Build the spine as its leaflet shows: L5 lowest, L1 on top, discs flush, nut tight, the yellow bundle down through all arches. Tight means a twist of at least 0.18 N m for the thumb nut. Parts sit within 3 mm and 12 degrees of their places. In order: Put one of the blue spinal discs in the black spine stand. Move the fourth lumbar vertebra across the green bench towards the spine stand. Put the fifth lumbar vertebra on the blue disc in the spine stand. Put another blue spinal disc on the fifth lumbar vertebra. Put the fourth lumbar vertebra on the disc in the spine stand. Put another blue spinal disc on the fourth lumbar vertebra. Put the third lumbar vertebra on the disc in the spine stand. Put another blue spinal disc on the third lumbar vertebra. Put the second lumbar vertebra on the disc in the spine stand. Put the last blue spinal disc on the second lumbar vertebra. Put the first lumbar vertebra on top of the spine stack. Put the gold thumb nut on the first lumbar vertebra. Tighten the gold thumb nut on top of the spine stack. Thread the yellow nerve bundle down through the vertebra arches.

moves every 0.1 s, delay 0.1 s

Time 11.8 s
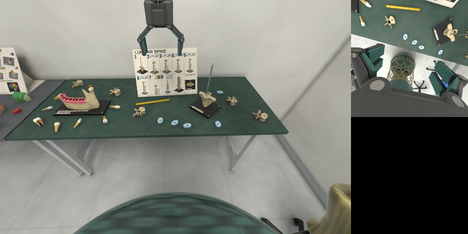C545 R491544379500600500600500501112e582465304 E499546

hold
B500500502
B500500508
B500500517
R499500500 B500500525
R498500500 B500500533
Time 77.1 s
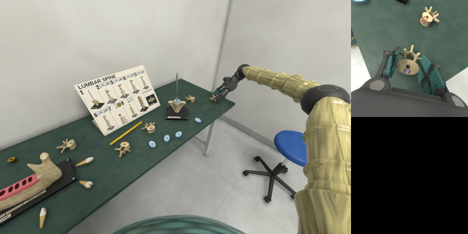C540 R580624465440580498498500600051e630563348 E494540

R480458491500514500500e520475480
R476464490500517500500
R475468490500518500500
R474469489500518500500
R475468489500518501500
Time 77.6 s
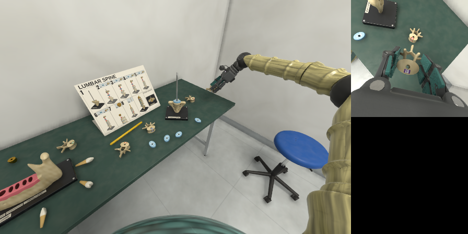C540 R568604460443581516527500596051e639548339 E494540

R475469489500518500500
R475470490500518500500
R474469490500518500500
R474469489500518500500e493465488
R475469489500518500500e489463489
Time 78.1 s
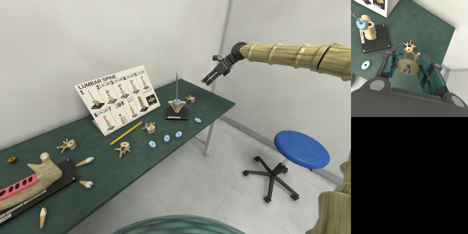C540 R555588455451580534558500582051e640531330 E494540

R475470489500518499500e484459489
R474469489500518499500e478455489
R473470488500518500500e472452488
R472471488500518500500e467450488
R472472488500518499500e461450488
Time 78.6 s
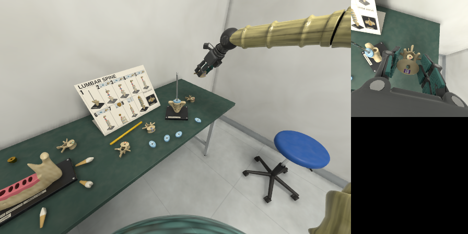C540 R541572449465580549582500558051e631508324 E494540

R471474488500518499500
R470475486500518500500
R469476485499519500500
R467478485499519500500
R463481485500518499500e440464485
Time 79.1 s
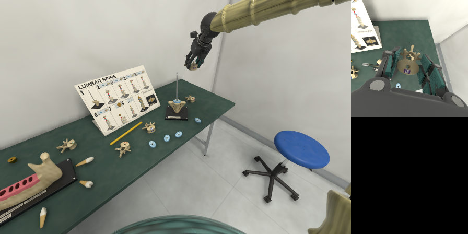C540 R526559442484580557596501526051e606482317 E494540

R462484483500518499500e440469485
R464489483500516500500
R467493485500514500500
R475497489500509500500
R484499493500505500500
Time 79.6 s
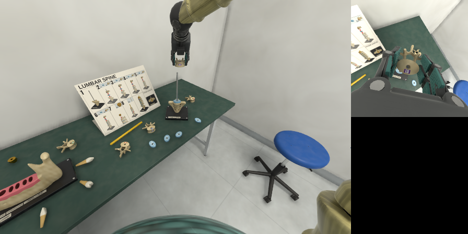C540 R507553434502580560600500497051e575466309 E494540

R494500497
hold
hold
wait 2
R501500500
R501500500500501500500
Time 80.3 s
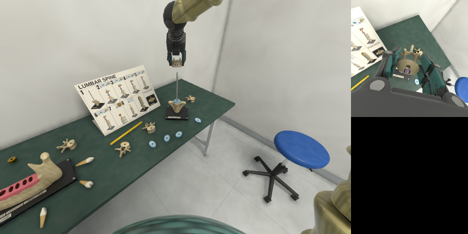C540 R505553433503580560600500494051e569465308 E494540

hold
hold
R500506497
R502512494e501500500
R501515494
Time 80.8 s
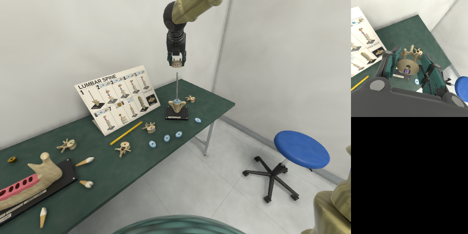C540 R505554432504580560600500493051e569465308 E494540

R501513496
R500512498
R499513499
R499522500
R500533500e489505510
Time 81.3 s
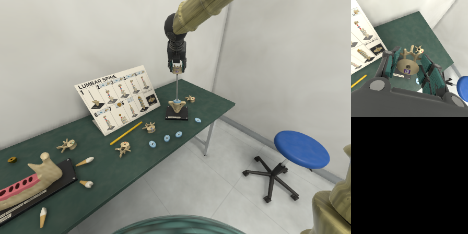C540 R506560431504580560600500493051e567465308 E494540

R499541500
R500544500
R499544499e475508512
R499545499
R499544500
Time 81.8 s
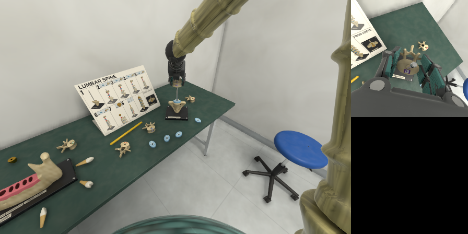C540 R506583431504580560600500493051e557468314 E494540

R499542499e468510512
R499533499e473509509
R499524499500499500500e477507506
R498516499
R499509499
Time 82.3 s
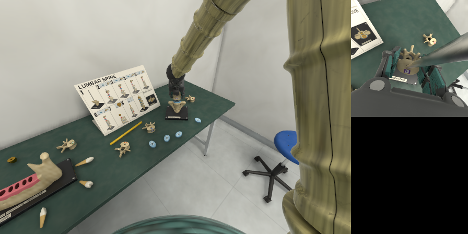C540 R506603431503580560600500494051e542473320 E494540

R499504499
hold
hold
R500500500
hold
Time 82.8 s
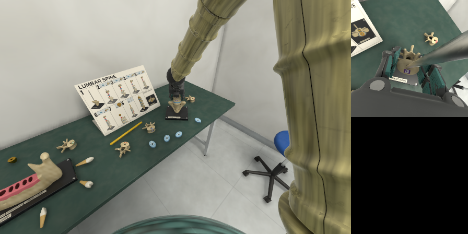C540 R506605431503580560600500494051e538473320 E494540

hold
hold
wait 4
R500500500500500500522
hold
hold
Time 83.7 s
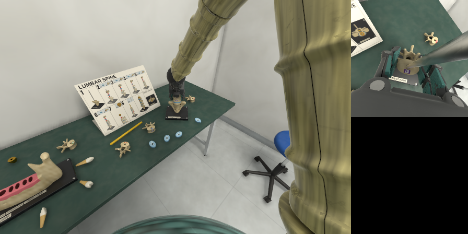C540 R506605431503580560600500494061e539474320 E494540

hold
hold
hold
R499497492
R497493481
R496485467
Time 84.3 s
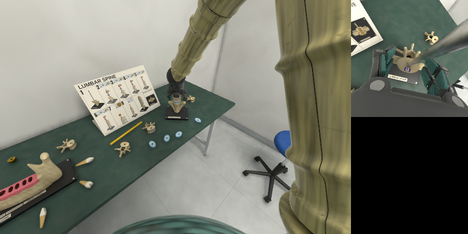C540 R505605428503580559600501494073e538473319 E494540

R495482457500502499494e493478464
R491489452500506499500
R485500452499511500500e467488465
R478510456499515500500e474497482
R475518461499518500500e490504502
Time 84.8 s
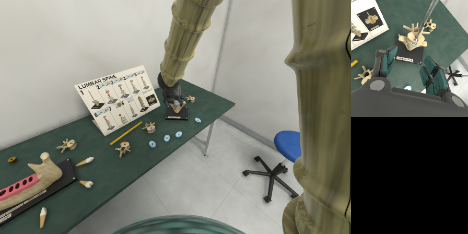C540 R500600405510580559598500483067e527464300 E494540

R476522464499520500500e500509516
R475522464500520500500e504512525
R474521463500520500500e502515528
R474521464499520500500e497518528
R475521464499520500500e488519523
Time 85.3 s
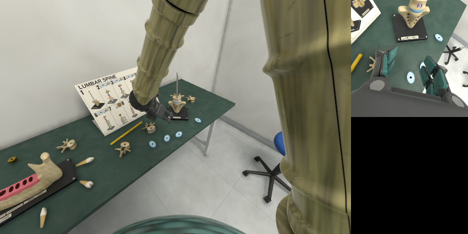C540 R487611385530580552586500449067e523468307 E494540

R475520464500519500500e477518515
R476519466500518500500e481519518
R479517471499516500500e485519518
R486513481499511500500e488513510
R492508487499506500500e490507504
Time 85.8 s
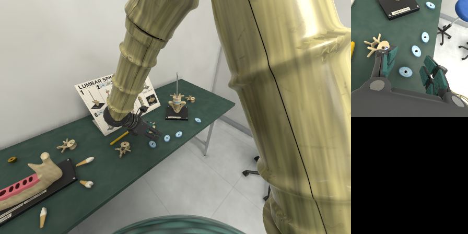C540 R475620369544580540567500425067e515478316 E494540

R496502493500503500500e495503502
Re499501501
R500501500
hold
R500501500
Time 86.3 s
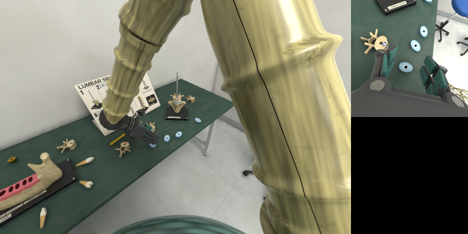C540 R473623366547580537562500422067e512480317 E494540

R501506501e502505507
R501512501500501500500e504510515
R502518501e504516521
R503522501500501500500e499516518
R502519500e495512510
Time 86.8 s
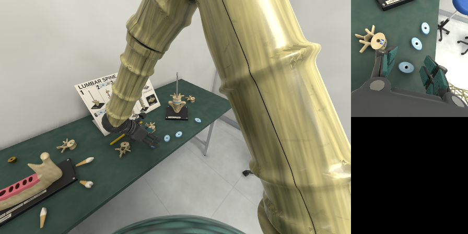C540 R474629366547580537561500421067e513484323 E494540

R500512499
R500506499
R500504500500500500460
R500503500500500500460
R500502500500500500460
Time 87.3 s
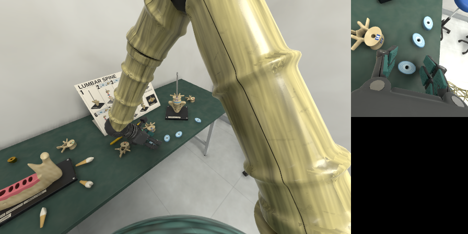C540 R474634366547580536561500421057e510488326 E494540

R500501500500500500460
R500501500500500500490
R500501500500500500490
R500501500500500500490
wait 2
R500493500
R500482501
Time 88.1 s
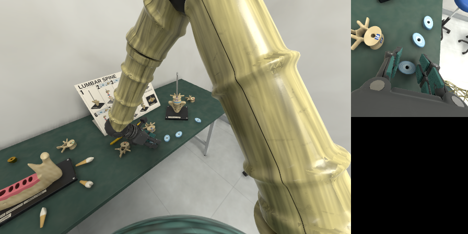C540 R474634366548580536561500421045e510488326 E494540

R501465502500499500500e521481491
R502453503500498500500e530475488
R504448507500496500500e534474485
R505447511500494500500e535475483
R507447515500492500500e538477484
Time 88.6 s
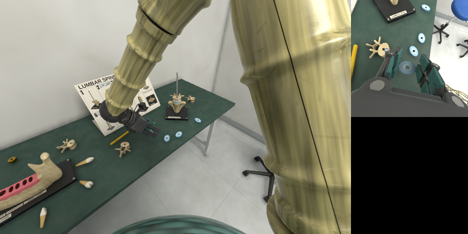C540 R475612368545580539565500424045e522478320 E494540

R509448518500490499500e540480486
R510451521500488499500e541484488
R511452524500487500500e542487489
R512453526500486500500e544489490
R513455528501486500500e544493493
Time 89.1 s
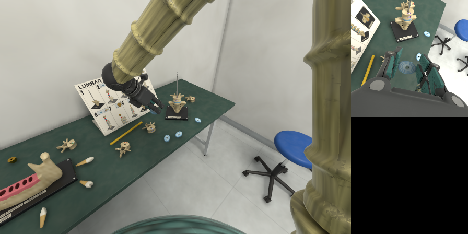C540 R480585379536581547580500439045e545467312 E494540

R515458530501486500500e543497496
R516460533501486500500e543500499
R517463536501486500500e542504502
R518467539500486500500e540508505
R520472542500486500500e538511508
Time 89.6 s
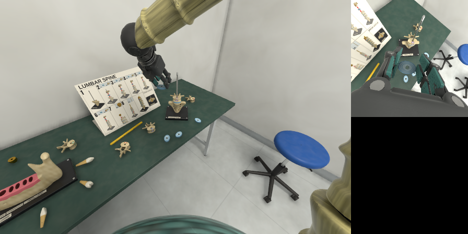C540 R489563397522580555593500463045e569466311 E494540

R521477544501487500500e536514511
R522483546501487500500e533517514
R523488547501488500500e530520516
R521494544501490500500e524520516
R518499538501492500500e519518515
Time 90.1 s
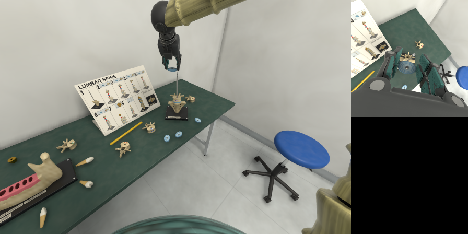C540 R500553421508581559599500486045e588475318 E494540

R513501527501494500500
R507502516
R503500506501499500500
R500500501
hold
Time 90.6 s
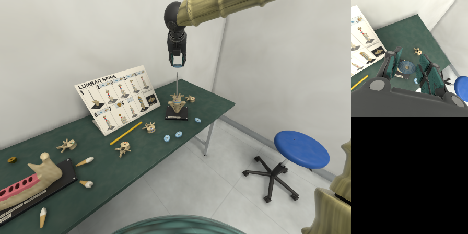C540 R506553432504580560600500493045e594481323 E494540

hold
hold
hold
R498500499
hold
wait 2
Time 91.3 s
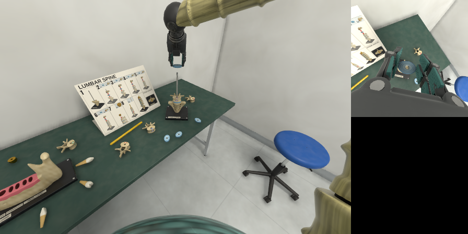C540 R505553432504580560600500493045e593481323 E494540

R500505498
R499511497
R499514497
R499513498
R499512499e502505504
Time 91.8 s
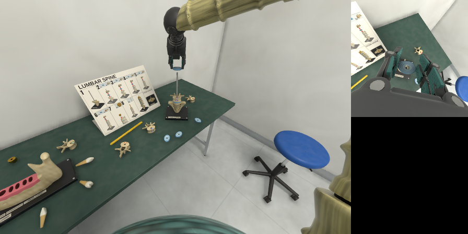C540 R505557431504580560600500493045e593481323 E494540

R500512499
R500517500
R499524500
R499533500e497507510
R499539500e497510513
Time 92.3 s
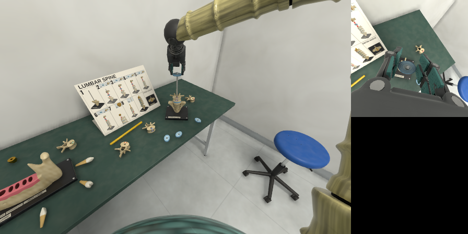C540 R505566431504580560600500493045e592483325 E494540

R499542500e495510513
R499542499e492510513
R499540499e493510513
R499537500e493510512
R499529499e494509510
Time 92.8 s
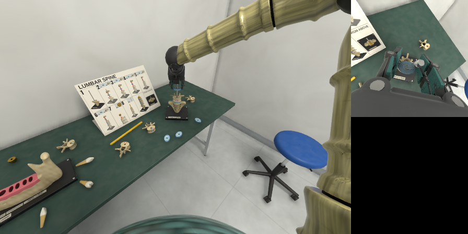C540 R505588431504580560600500494045e589489333 E494540

R499519499
R499512499
R499509500
R499505500
hold
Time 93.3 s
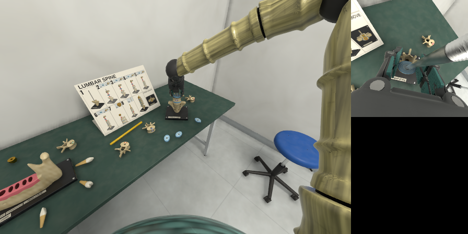C540 R505598431504580560600500493045e587492336 E494540

hold
R500500500
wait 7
R500500500500500500521
hold
hold
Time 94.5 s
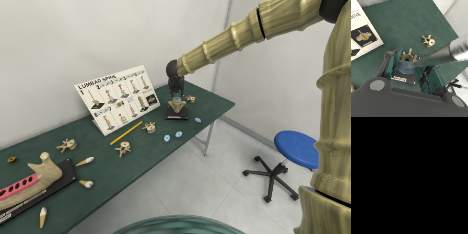C540 R505599431504580560600500493049e587492336 E494540

hold
hold
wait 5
R499496492
R498492482
R497485468e507485483
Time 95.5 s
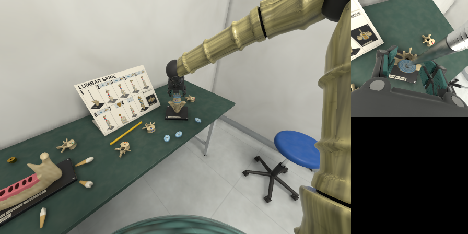C540 R505598428504580560600500493066e587491335 E494540

R495483458500498500507e509482479
R486492456500493500500e505486484
R475505461499488500500e499494494
R466519471499484500500e494504506
R463526479500482500500e491510514
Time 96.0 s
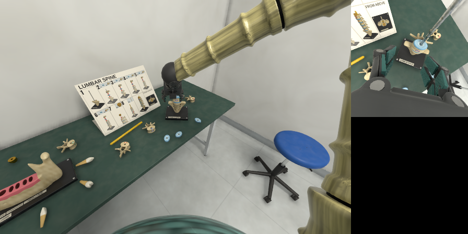C540 R497595408496580560600500506073e589484328 E494540

R463528482500481500500e489514518
R462528482499480500500e488516519
R462529481499479500500e487517520
R463529482500480501500e487518520
R465526484500482501500e487518519
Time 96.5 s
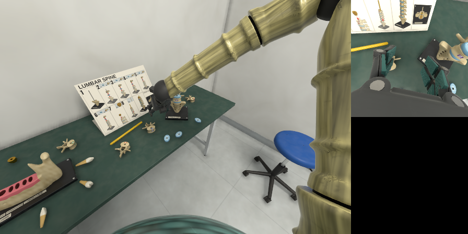C540 R477611398476580554591499541073e583491337 E494540

R470523486500484500500
R478516490500488500500
R486510494500493501500
R494504497500497501500
hold
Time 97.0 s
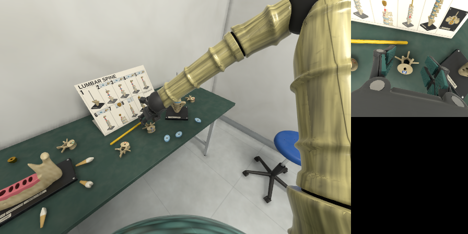C540 R465620393465580548581500559073e576498344 E494540

R499500499500499500500
hold
hold
R501507500
R502514499
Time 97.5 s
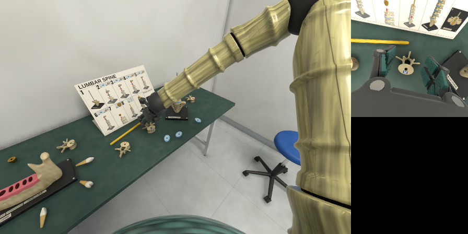C540 R465620392464580548580500560073e576498344 E494540

R502519499500501500500
R502520499
R501519499
R501517500
R500513500
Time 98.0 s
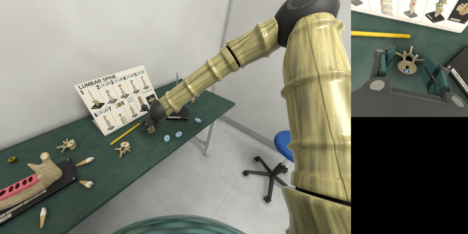C540 R466630392465580548580500560073e577506350 E494540

R500511500500500500460
R500507500500500500460
R500503500500500500460
R500501500500500500460
R500501500500500500490
R500501500500500500490
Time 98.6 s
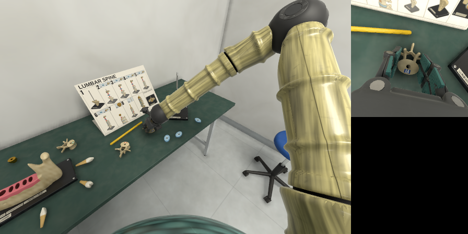C540 R466634392465580548580500560048e577510353 E494540

R500501500500500500490
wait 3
R500493500500501500500
R500482500
R500465499500502500500
R500452499500503500500
R500446500500504500500
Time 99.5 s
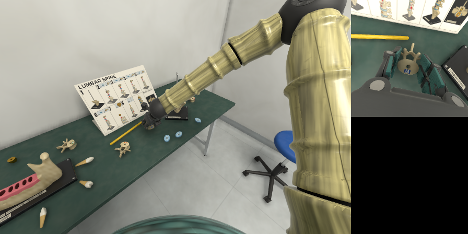C540 R466624392465580549582500558048e577504348 E494540

R500446501500504500500
R501446502499505500500
R502445502499506499500e505470469
R503445503500506499500e509476473
R505446505500507500500e510480476
